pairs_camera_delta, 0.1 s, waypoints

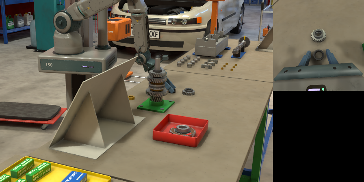R 183 -11 2021, 68 73 9, -19 30 -93, 53. Base. Camera 1420, 1 -95 -30

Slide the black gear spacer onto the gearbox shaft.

position x=+0 y=+1 z=+0 rotation rx=+0.0 ry=-0.5 rz=-0.2 grip=-33 | base forward=+0 left=+0 turn_left=+0.0
